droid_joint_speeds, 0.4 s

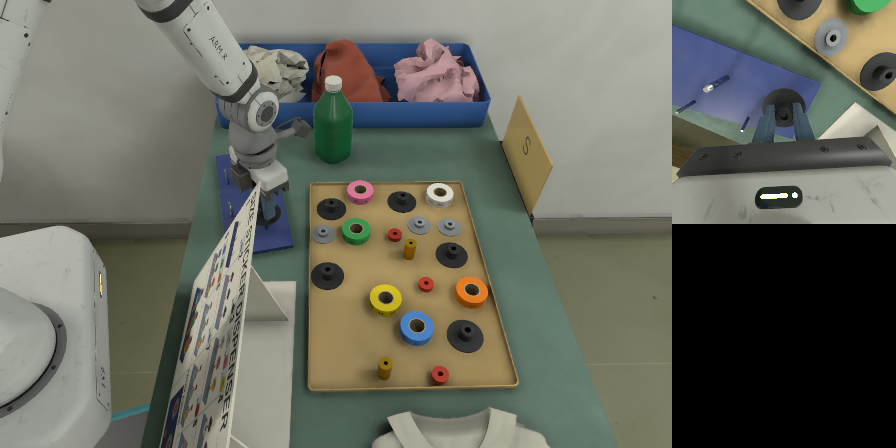R joints -30 35 121 -1 25 11, 448 224 70, 0 0 -100, 34 -94 0, 22. Torso joints 489. Base. Camera 365 -398 720, 22 62 -75, 95 -32 1

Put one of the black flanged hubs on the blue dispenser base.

[0.00, 0.14, -0.01, 0.00, -0.13, 0.01, 0.84, 0.000, 0.000, 0.000, 0.000]
